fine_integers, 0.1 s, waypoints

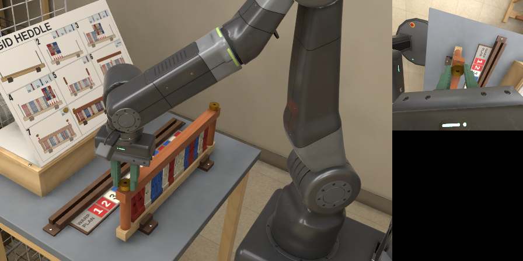R 409 199 172, 0 0 -100, 95 32 0, 25. Base. Camera -11 744 801, 36 -73 -58, -86 -50 9
40864,19919,17241,-18327,-25503,38,2534,0,0,0

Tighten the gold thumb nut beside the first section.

40888,19917,17216,-21803,-22671,18,0,-11,-19,-3
